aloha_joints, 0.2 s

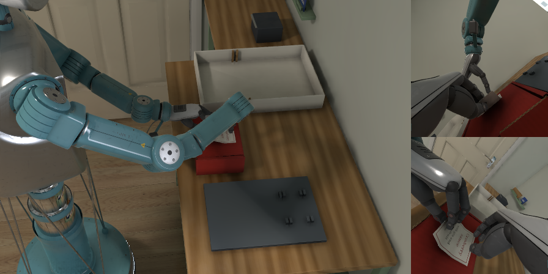R joints 54 22 -41 57 70 -62 -47, 596 -166 908, 2 3 -100, 53 85 4, 16, tips 15 31 125, 21 62 125, 4 63 126. L joints 36 -1 -70 70 -49 -37 87, 529 -135 904, 58 -31 -75, -69 30 -66, 0, tips 15 -39 124, 21 -51 125, 5 -51 124. Torso joints 386. Base. Camera -30 -1094 2049, 34 59 -73, 87 -49 1
[0.630, -0.018, -1.218, 1.223, -0.853, -0.654, 1.516, 0.00, 0.015, -0.039, 0.124, 0.021, -0.051, 0.125, 0.005, -0.051, 0.124, 0.936, 0.383, -0.719, 0.993, 1.228, -1.079, -0.817, 0.17, 0.015, 0.031, 0.125, 0.021, 0.062, 0.125, 0.004, 0.063, 0.126, 0.386, 0.000, 0.000, 0.000]

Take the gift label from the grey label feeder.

[0.625, -0.025, -1.216, 1.199, -0.880, -0.642, 1.540, 0.00, 0.015, -0.044, 0.122, 0.021, -0.046, 0.123, 0.005, -0.047, 0.122, 0.934, 0.379, -0.718, 0.983, 1.229, -1.074, -0.826, 0.16, 0.015, 0.032, 0.125, 0.021, 0.062, 0.126, 0.004, 0.063, 0.126, 0.386, 0.000, 0.000, 0.000]
